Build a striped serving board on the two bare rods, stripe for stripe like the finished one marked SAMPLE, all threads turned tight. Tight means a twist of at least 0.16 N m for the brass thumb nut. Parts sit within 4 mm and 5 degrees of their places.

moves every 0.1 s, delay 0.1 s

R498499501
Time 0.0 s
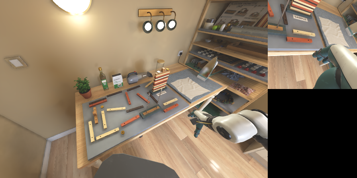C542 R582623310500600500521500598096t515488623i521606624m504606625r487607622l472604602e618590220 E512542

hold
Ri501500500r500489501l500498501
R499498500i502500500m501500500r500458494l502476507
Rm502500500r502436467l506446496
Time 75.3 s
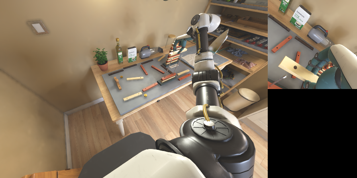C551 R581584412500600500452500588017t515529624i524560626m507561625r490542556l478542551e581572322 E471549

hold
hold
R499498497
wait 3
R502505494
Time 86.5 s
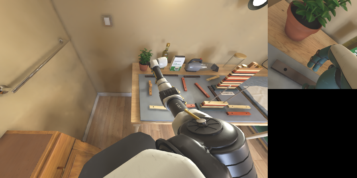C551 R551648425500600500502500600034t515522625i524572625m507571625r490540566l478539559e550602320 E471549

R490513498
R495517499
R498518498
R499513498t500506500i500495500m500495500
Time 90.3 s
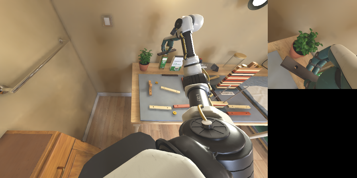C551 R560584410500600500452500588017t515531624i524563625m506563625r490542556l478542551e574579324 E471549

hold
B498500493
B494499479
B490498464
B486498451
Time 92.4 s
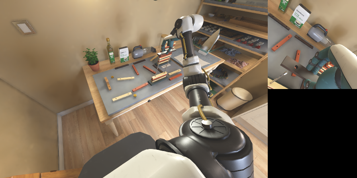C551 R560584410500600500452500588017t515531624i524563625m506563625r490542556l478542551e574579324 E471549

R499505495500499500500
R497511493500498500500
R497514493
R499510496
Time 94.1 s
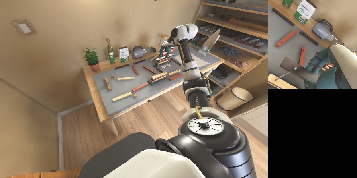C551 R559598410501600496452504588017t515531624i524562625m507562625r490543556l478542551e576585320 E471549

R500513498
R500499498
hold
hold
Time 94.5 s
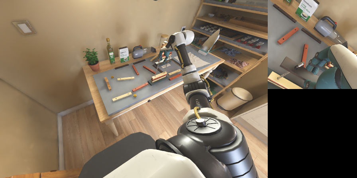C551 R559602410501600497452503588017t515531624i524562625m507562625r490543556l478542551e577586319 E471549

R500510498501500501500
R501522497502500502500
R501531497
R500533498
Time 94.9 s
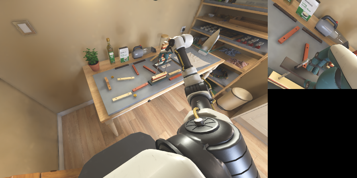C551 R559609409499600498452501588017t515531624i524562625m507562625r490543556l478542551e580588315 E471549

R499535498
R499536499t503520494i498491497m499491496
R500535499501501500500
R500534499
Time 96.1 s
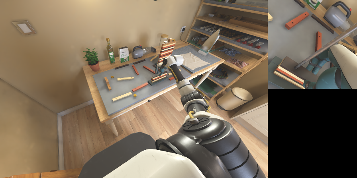C551 R559638410499600499453501588021t515528625i523564625m506564625r490543556l478542551e577599310 E471549

Rt500493500i500507500m500507500r500499502l501498502
Rt500495500m500505501r500498506l500499503
Rt500498500i500502501r500499504l501498505
Ri501500500r500499503l500499503
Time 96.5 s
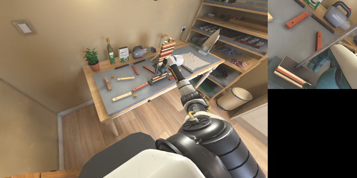C551 R559638410499600499453501588033t515523624i523571625m506571625r490541561l478540554e577599310 E471549

Rr500500502
Rl500500502
Rr500500502
Rr500500502
Rr500500502l500500502
R499491498t500499500i500502500m500501500r500500502
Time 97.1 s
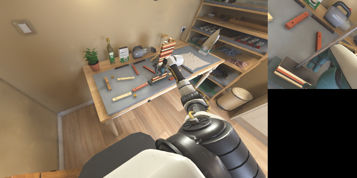C551 R559638410499600499453501588032t515523625i524570625m506571626r490541564l478540558e577599310 E471549

R499480498
R500463498r500499501l501500501
R500446499r500499501
R500433499
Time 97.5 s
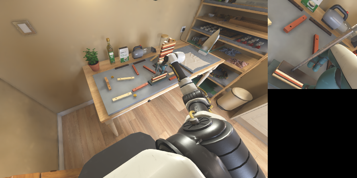C551 R559626409499600499453500588035t515522624i524572625m506572626r490540566l479539559e580595311 E471549

R499427498
R499426498
R500427498
R500435498
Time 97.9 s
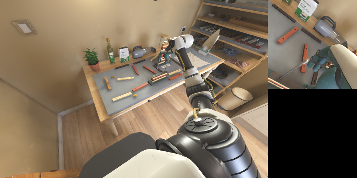C551 R559599409499600499453500588035t515522624i524572625m506572626r490540566l479539560e580585318 E471549

R499449498
R491465497500501500500
R479477494500503500500
R465492493500506500500
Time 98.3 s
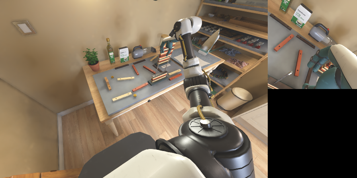C551 R556584409499600499454500589035t515522624i524572625m506572626r490540566l479539560e574581323 E471549

R453508495500509500500
R446526499500511500500
R445538505500512500500
R447544509500511499500
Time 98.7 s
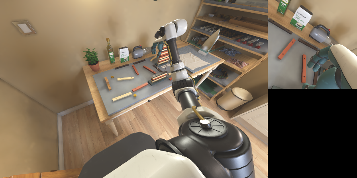C551 R537592409499600499466500594035t515522624i524572625m506572626r490540566l479539560e559592325 E471549

R448547511501509499500
R449547511501508499500
R449548511501507500500
R448547511501506500500
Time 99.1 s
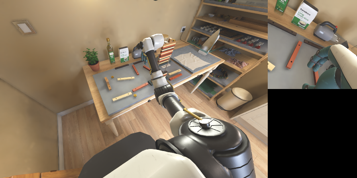C551 R518611414499600499478500597035t515522624i524572625m506572626r490540566l479539560e537601322 E471549

R447547509501505499500
R446547506501504499500
R447548503501503499500
R448547499501502500500
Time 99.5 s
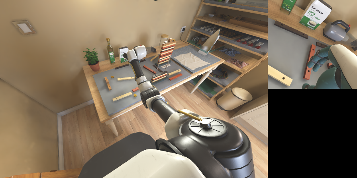C551 R498630417500600499483500599035t515522624i524572625m506572626r490540566l479539560e520603318 E471549

R451545494
R458539491501501500500
R469530490
R482517493
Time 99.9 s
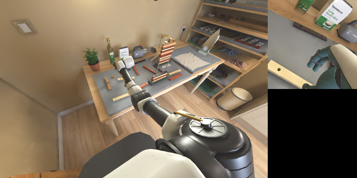C551 R482645414500600500484500599035t515522624i524572625m506572626r490540566l479539560e510603314 E471549

R492507496
R498501498
hold
hold
hold
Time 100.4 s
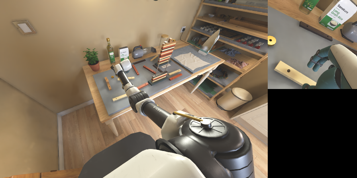C551 R479648414500600500485500599035t515522624i524572625m506572626r490540566l479539560e508603313 E471549

R499505499
R498512498
R498517498
R499516499t500505500i500495500m500494500
R500513499i500489500
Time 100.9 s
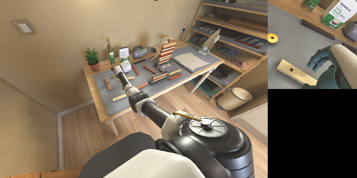C551 R479653414500600500485500599035t515522624i524572625m506572626r490540566l479539560e508603313 E471549

R500509499t500505500m500494500
R500504498t500505500i500495500m500494500
Rt500504500i500498500
Rt500503499i499498499m500498499
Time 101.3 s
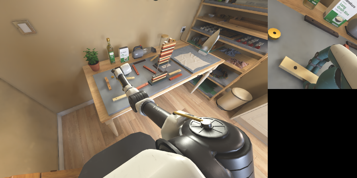C551 R479657414500600500485500599020t515528625i524563625m506563626r490540566l479539560e508603313 E471549

Rt501510497i499493498m500496497r500501498l500500498
Rt502518494i498490497m500492496r500500497
Rt502520493i498489496m500492496l501500497
Rt502520494i498489497m499491497r500500497
Rr500500497l501500498
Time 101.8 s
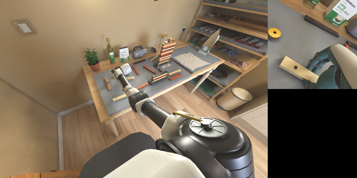C551 R479657414500600500485500599017t515530624i524561625m507562625r490540563l479539557e508603313 E471549

Rl500500498
Rr500500497l500500498
hold
Ri498489496r500500497l500500498
hold
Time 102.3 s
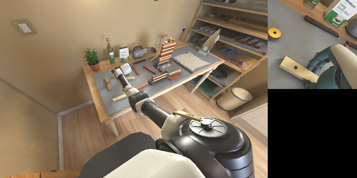C551 R479657414500600500485500599017t515530624i523561625m506562625r491540559l479540553e508603313 E471549

R501499499r499501498l500501498
hold
hold
Rt502520493r500501499l500501499
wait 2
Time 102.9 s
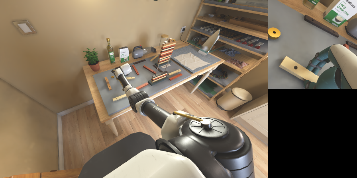C551 R479657414500600500485500599017t515530624i523561625m506562625r490541557l478541552e508603314 E471549

R500487498r500502499
R500473498
R503453499500499500500
R508441499500498500500
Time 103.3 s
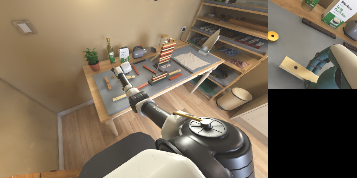C551 R480649413500600500484500599017t515530624i523561625m506562625r490543556l478541551e509603313 E471549

R518433500500497500500
R527434501500497500500
R537437503500496500500
R544440503500495500500
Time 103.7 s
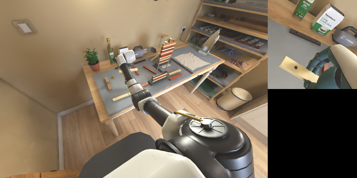C551 R489625414500600501480499598017t515530624i523561625m506562625r490543556l478541551e514601317 E471549

R549445503499494500500
R552449502499494500500
R555451501500493500500
R556453500500491500500
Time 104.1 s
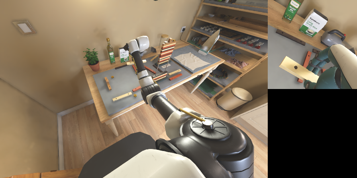C551 R508605416500600500472500596017t515530624i523561625m506562625r490543556l478541551e529596324 E471549

R557455497500489500500
R559458494500489500500
R561462492500489500500
R563467490500490500500
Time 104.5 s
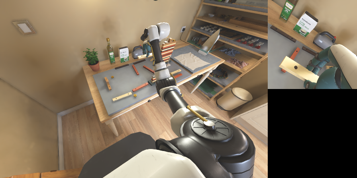C551 R531590414500600501459499591017t515530624i523561625m506562625r490543556l478541551e549588329 E471549

R564476490499492500500
R561485491500495500500
R550492493500497500500
R535496495500499500500
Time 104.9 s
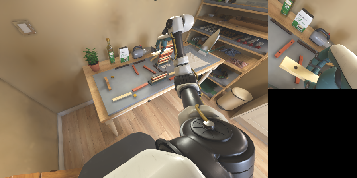C551 R554584412500600501451499587017t515530624i523561625m506562625r490543556l478541551e569581326 E471549

R517499497
R506499499
hold
hold
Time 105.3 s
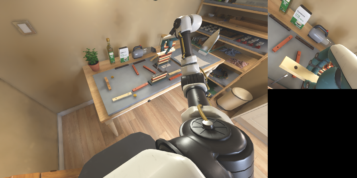C551 R559584411500600500451500587017t515530624i523561625m506562625r490543556l478541551e572579325 E471549

hold
R501505495501501500500
R502511492502502501500
R502514493
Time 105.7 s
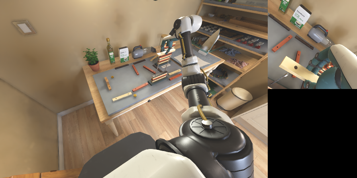C551 R559586410500600501452499588017t515530624i523561625m506562625r490543556l478541551e576581322 E471549

R501511496
R499508498
R499506499
R499506498t501520494i499488496m500492497
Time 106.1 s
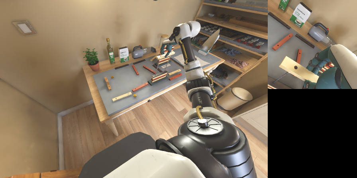C551 R559590410499600502453498588017t515530624i523561625m506562625r490543556l478541551e579582320 E471549

R500505498
R500502498
hold
hold
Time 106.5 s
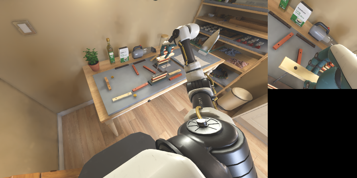C551 R559592410499600502453498588017t514530624i524561625m506562625r490543556l478541551e580583319 E471549

R499499500499501499500
R498502501498502498500
R497517501498502499500
R498532500
R500529498
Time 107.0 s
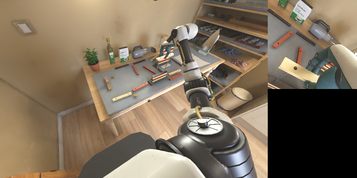C551 R559596411500600499455501589017t514530624i524561625m506562625r490543556l478541551e578586319 E471549

hold
R500499498
hold
hold
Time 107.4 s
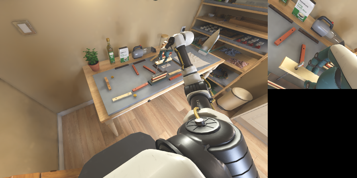C551 R559602410500600499455501589017t514530624i524561625m506562625r490543556l478541551e579587318 E471549

R499509498502501497500t503520494
R499520497504502496500
R499530496504502496500
R500531497
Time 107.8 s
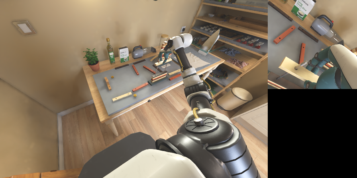C551 R559608410504600502457500590017t514530624i524561625m506562625r490543556l478541551e581590314 E471549

R500532498
R500532499
R499533499
R499533499
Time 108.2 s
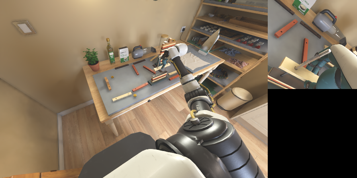C551 R559621410505600503457499590017t514530624i524560625m506562625r490543556l478541551e580595311 E471549

R500530499t504520494
R500525498
R499520498
R499514499t503515495i498491497m500494497
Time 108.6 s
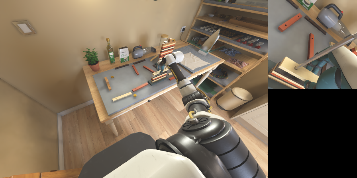C551 R559633410505600503457499590017t514529624i524560625m506562625r490543556l478541551e578599309 E471549

R499506499t501505499i499497499m500498499
Rt500499500i500501500m500501500
Rt500497500i500503500m500503500
Rt500496500i500505500m500505500
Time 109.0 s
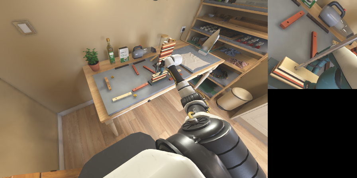C551 R559635410505600504457499590020t514528624i524562625m506563625r490543556l478541551e578600309 E471549

Rt501494500i500509500m500508500r500498504l500499502
Rt501496500i500507500m500506500r500499504l500498505
Rt501499500m500503500r500498507l500499504
hold
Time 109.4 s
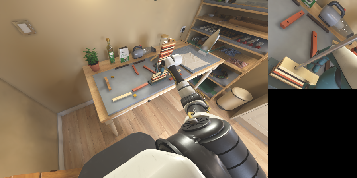C551 R559636410505600503457499590033t515522624i524570625m506570625r490542559l478540554e578600309 E471549

Rr500500503l500500502
Rr500500502
Rr500500502
Rl501500502
Rr500500502
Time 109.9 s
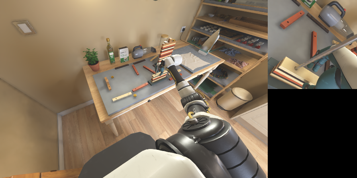C551 R559636410505600504457499590032t515523624i524570625m506570625r490541565l478540558e578600309 E471549

R500491499t500498500i500501500m500501500
R500480499l500500501
R500461499t500499500l500499501
R499444498m500501500
R499430498
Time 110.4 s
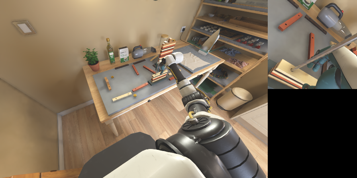C551 R559626410505600504457499590035t515522624i524571625m506571625r490541566l479539559e580596311 E471549

R499425498
R499427498
R500430498
R498441497
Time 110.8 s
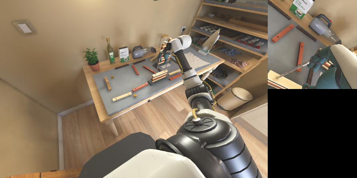C551 R559599410505600504457499590035t515522624i524571625m507572625r490541566l479539560e579586318 E471549

R495456496
R484475493499501501500
R470488489499501501500
R456506484499500502500
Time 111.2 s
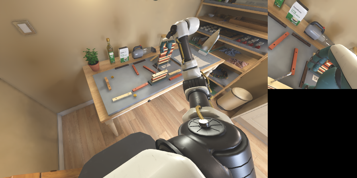C551 R556584409504600503458499591035t515522624i524571625m507572625r490541566l479539560e573584322 E471549

R449525482499498501500
R451543481498496501500
R457554481499494501500
R464561480499494502500
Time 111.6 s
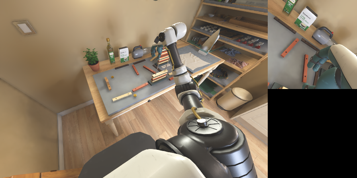C551 R537596402503600502455500589035t515522624i524571625m507572625r490541566l479539560e567596318 E471549

R470563478499495502500
R472563476499496501500
R473563475500496500500
R473563476500496500500
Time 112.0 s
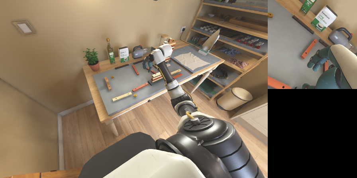C551 R525620394501600501449500586035t515522624i524571625m507572625r490541566l479539560e564611307 E471549

R474562478
R478552481500498501500
R483540486
R489523491500499500500
